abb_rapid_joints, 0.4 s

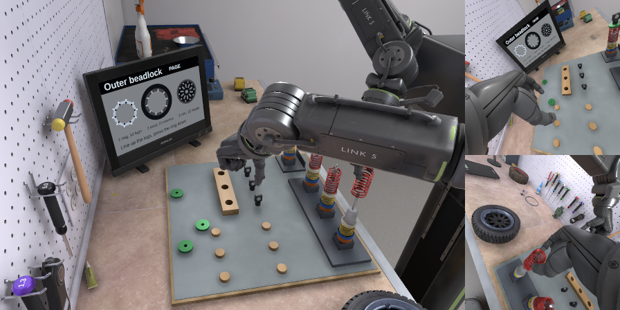R joints 131 7 -110 119 80 -45 95, 371 131 225, -9 15 -99, 86 51 0, 15, tips 12 19 104, 13 57 105, 5 37 54, -8 35 48, -18 35 44. L joints 108 34 -108 75 131 -57 -27, 592 101 223, -15 -9 -98, -51 86 0, 29, tips 13 -11 104, 12 -67 105, 5 -37 62, -8 -33 55, -18 -33 50. Torso joints 767. Base. Camera 717 581 601, -16 -81 -57, -98 18 3
T_ROB_R: MoveAbsJ [131.2,7.1,-110.1,118.9,79.7,-45.0,95.5], vmax, fine, tool0;
T_ROB_R: g_MoveTo 15.4;
T_ROB_R: Set_thumb [12.2,19.2,104.4];
T_ROB_R: Set_index [12.7,57.0,105.2];
T_ROB_R: Set_middle [5.3,37.5,53.7];
T_ROB_R: Set_ring [-8.1,35.0,48.3];
T_ROB_R: Set_little [-18.2,34.5,43.5];
T_ROB_L: MoveAbsJ [108.0,34.4,-107.5,74.6,131.0,-57.0,-26.5], vmax, fine, tool0;
T_ROB_L: g_MoveTo 29.0;
T_ROB_L: Set_thumb [12.5,-10.6,104.2];
T_ROB_L: Set_index [12.5,-67.5,105.5];
T_ROB_L: Set_middle [5.0,-36.8,62.4];
T_ROB_L: Set_ring [-8.3,-33.4,55.2];
T_ROB_L: Set_little [-18.0,-33.0,49.9];
Set_torso [767.2];
Set_base [0.0,0.0,0.0];

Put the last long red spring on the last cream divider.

T_ROB_R: MoveAbsJ [125.5,4.0,-114.6,120.4,66.7,-44.6,105.2], vmax, fine, tool0;
T_ROB_R: g_MoveTo 0.2;
T_ROB_R: Set_thumb [12.7,27.3,102.7];
T_ROB_R: Set_index [13.6,49.5,103.3];
T_ROB_R: Set_middle [5.3,37.5,53.6];
T_ROB_R: Set_ring [-8.2,34.7,48.7];
T_ROB_R: Set_little [-18.0,34.6,43.4];
T_ROB_L: MoveAbsJ [108.1,34.5,-107.5,74.7,131.0,-57.0,-26.4], vmax, fine, tool0;
T_ROB_L: g_MoveTo 29.5;
T_ROB_L: Set_thumb [12.9,-10.5,104.2];
T_ROB_L: Set_index [12.5,-67.5,105.4];
T_ROB_L: Set_middle [5.5,-37.0,62.5];
T_ROB_L: Set_little [-17.6,-33.0,49.6];
Set_base [0.1,-0.1,0.0];
